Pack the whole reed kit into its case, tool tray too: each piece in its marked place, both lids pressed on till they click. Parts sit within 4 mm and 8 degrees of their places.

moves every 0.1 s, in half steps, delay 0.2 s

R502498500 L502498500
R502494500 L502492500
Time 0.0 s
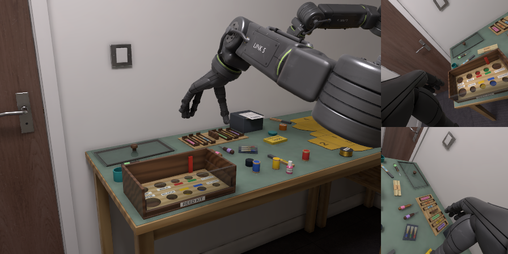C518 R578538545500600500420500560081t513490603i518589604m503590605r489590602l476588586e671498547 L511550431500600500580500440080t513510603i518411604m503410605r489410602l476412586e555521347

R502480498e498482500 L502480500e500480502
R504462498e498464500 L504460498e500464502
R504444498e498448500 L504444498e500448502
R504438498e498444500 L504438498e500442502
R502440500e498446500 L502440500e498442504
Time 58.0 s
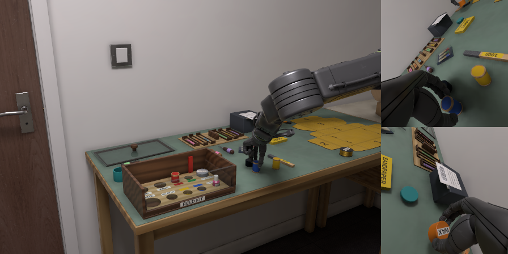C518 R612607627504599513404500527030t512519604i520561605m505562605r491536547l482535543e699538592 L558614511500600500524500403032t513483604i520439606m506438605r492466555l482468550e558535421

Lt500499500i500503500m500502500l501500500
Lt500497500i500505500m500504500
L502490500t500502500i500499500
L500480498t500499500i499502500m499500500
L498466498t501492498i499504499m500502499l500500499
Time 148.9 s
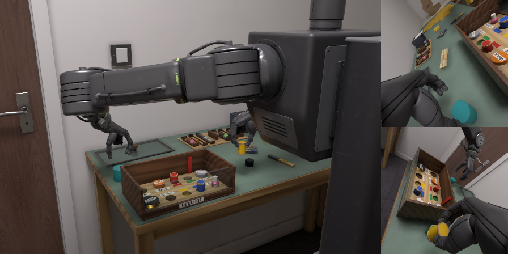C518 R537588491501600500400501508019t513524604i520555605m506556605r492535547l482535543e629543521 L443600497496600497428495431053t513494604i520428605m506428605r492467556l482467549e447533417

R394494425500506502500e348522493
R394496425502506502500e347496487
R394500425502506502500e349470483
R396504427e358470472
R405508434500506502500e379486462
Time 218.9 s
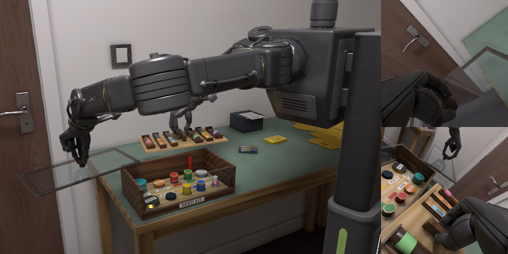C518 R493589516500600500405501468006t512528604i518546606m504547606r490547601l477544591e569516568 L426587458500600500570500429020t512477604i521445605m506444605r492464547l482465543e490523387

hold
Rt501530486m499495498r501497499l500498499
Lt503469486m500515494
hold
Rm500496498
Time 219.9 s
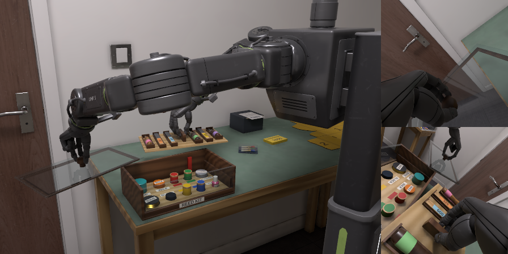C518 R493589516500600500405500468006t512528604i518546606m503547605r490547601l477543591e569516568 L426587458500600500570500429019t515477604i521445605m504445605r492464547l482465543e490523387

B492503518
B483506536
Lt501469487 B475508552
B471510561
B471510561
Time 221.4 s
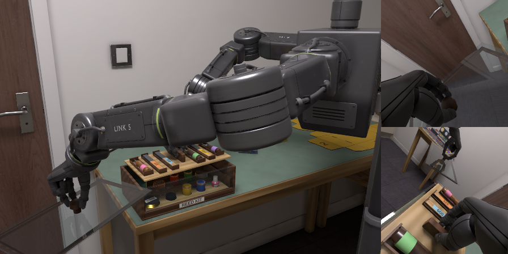C518 R492589473500600500416500445006t512528604i518546606m503547605r490547601l477543591e552516543 L441587400500600500586500449019t513477604i521446605m504445606r492464547l482465543e521523347

hold
hold
Lt501469486m501515492
hold
hold
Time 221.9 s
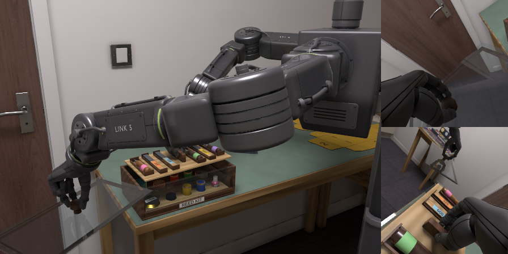C518 R492589473500600500416500445007t512528604i518546606m503547606r490547601l477543591e552516543 L441587400500600500586500449019t513477604i521446605m504445606r492464547l482465543e521523347

Rl500503499
Rl499505500 Lt507470487m498517492
Rr500497499l499505500
Rt502529486m500496498l501503500
Rm500495498r500495498l501499500 Lt510470487m499518492
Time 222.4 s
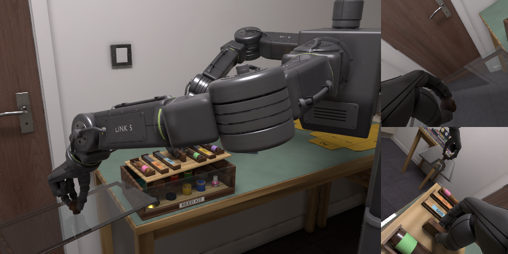C518 R492589473500600500416500445007t512528604i518546606m503548606r490548602l476547591e552516543 L442587400500600500586500449019t507476604i521447605m506443606r492464547l482465543e521523347

hold
hold
hold
hold
R504496498496504498500
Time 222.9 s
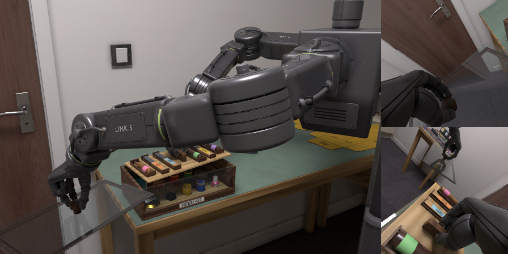C518 R492589473500600500416500445007t512528604i518546606m503548606r490548602l477547591e552516543 L442587400500600500586500449019t513477604i521446605m505445605r492464547l482465543e521523347

R504496494492510495500 Lt503468486m500515493
R507496493491514493500
R507498493489514493500
R506508495492510495500
R504518498
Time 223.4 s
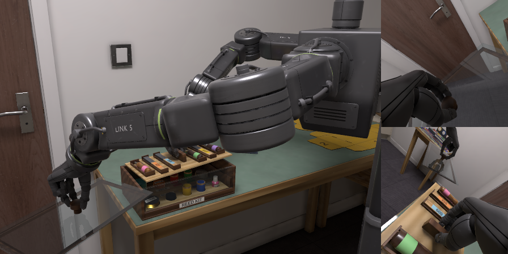C518 R492589472503600496413501450007t512528604i518546606m503548606r490548602l477547591e552518543 L442587400500600500586500449019t514478604i521446605m505445605r492464547l482465543e521523347

R498520504
R489516507
R489514507
R496518504
R502522502
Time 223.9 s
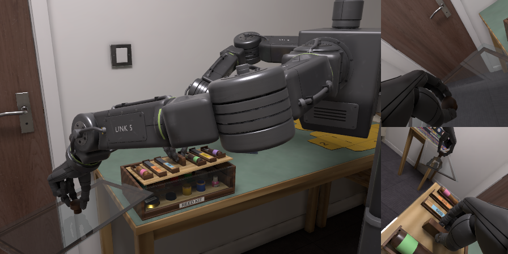C518 R491592472505600494412501453007t512528604i518546606m503548606r490548602l477547591e552521542 L442587400500600500586500449019t513478604i521446605m505445605r492464547l482465543e521523347

R506522501502500502500
R506516499
hold
hold
hold
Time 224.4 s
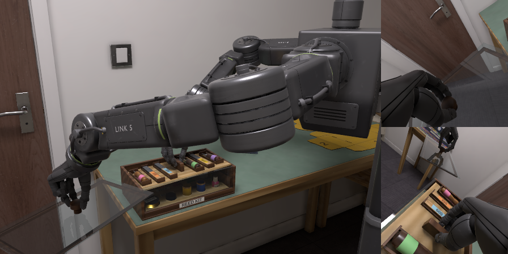C518 R491597472504600494412501453007t512528604i518546606m503548606r490548602l477547591e552524542 L442587400500600500586500449019t513478604i521446605m505445605r492464547l482465543e521523347

hold
R504508500503500506500
R504520498507500511500
R506526497509500513500
R506522497507500511500
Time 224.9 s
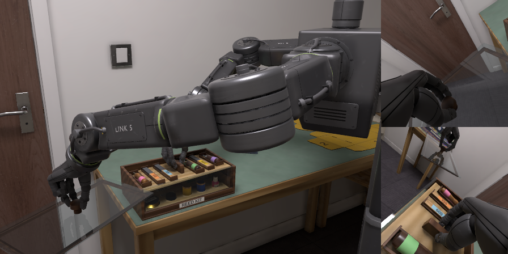C518 R491599472501600496412499453007t512528604i518546606m503548606r490548602l477547591e552526542 L442587400500600500586500449019t513478604i521446605m505445605r492464547l482465543e521523347

R506516499e497514492
R504512500502500504500e498508496
Re497504494
R504502500
hold
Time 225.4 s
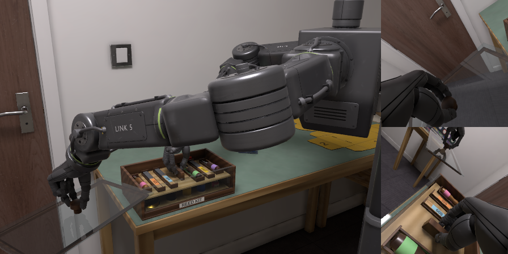C518 R491603472496600499412496453007t512528604i518546605m503547606r490547602l477547591e552529541 L442587400500600500586500449019t513478604i521446605m505445605r492464547l482465543e521523347

hold
hold
R502498502t501516495i499490496m500498499r500498499
R502500502t499500500i500499500m500499500r500499500
Rt500499500i500501500m500501500r500501500l500501500
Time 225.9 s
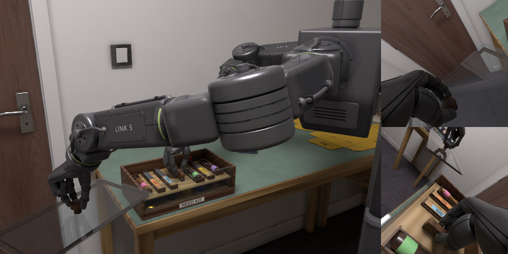C518 R491603472496600499412496453007t512527604i518546606m503547606r490548602l477547591e552530541 L442587400500600500586500449019t513478604i521446605m505445605r492464547l482465543e521523347

Rt500499500i500502500m500502500r500502500l500502500
Rt500499500i500502500m500503500r500503500l500503500
Rt500498500i500503500m500503500r500503500l500504500
R504498500t500493499i500509499m500508499r500508500l500508501
Rt500495499l500508501
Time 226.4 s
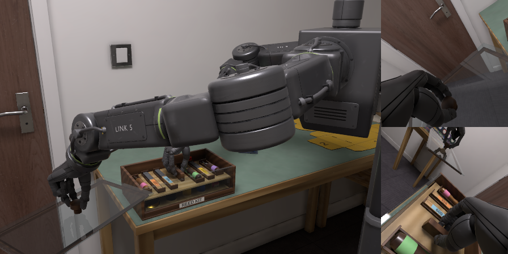C518 R491604472496600499412496453013t512524605i518549606m503550606r490551602l477550591e552530541 L442587400500600500586500449019t513478604i521446605m505445605r492464547l482465543e521523347

Rt501498500i500506500l499507501
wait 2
Rt500501500
hold
R504500500
R504496500
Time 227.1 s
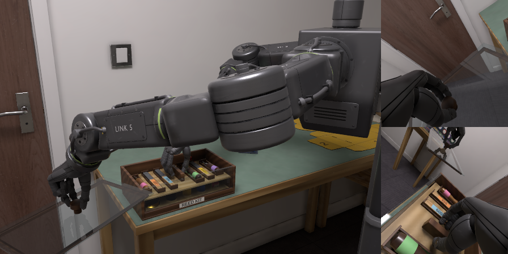C518 R491604472496600499412496453024t513521605i518557606m503557605r490557602l477559592e552530541 L442587400500600500586500449019t513478604i521446605m505445605r492464547l482465543e521523347

R504492500
R502478500 L511494513500502500500
R502458500 L525492534500506500500
R507440511500504500500 L545492562500512500500t502468486m499514494
R518426530500514500500e514448529 L565492590500518500500
R530434555500526500500e527456542 L577494607500522500500
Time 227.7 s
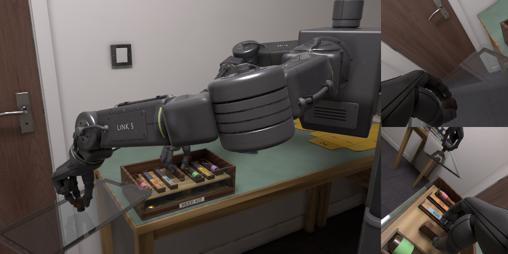C518 R491598472496600500412496453024t513521605i518557606m503557605r490557602l477559592e552526542 L444587405500600500584500446019t513477604i521446605m505445605r492464547l482465543e521523347

R542460576500536500500 L583496615500524500500
R549486590500542500500 L584496618500526500500t505469486m500516493
R550500597500546500500 L584496618500526500500
R550504599500548500500e555512557 L584496619502526500500
R552506599500550500500e556508553 L582498617502524500500e448504544
